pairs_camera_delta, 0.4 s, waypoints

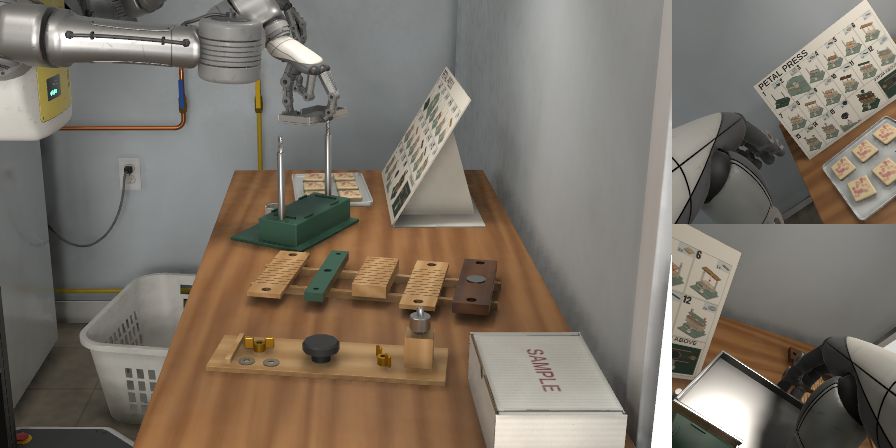R -52 -216 1933, 1 95 31, 87 14 -47, 63, tips 12 10 134, 26 90 135, 7 90 135, -11 47 60. L -145 -422 2346, 0 95 30, -100 0 0, 104, tips 9 10 133, 25 -112 135, 7 -113 135, -11 -113 131. Base. Camera 639, 0 -95 -31

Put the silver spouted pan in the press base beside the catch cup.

R: position x=-16 y=+80 z=+29 rotation rx=+0.0 ry=+0.6 rz=+0.8 grip=-15 thumb thumb_x=+3 thumb_y=+45 thumb_z=-11 index index_x=-2 index_y=-23 index_z=-3 middle middle_x=-1 middle_y=-23 middle_z=-6 ring ring_x=+0 ring_y=+0 ring_z=+0 | L: position x=+1 y=+0 z=+0 | base forward=+0 left=+0 turn_left=+0.0
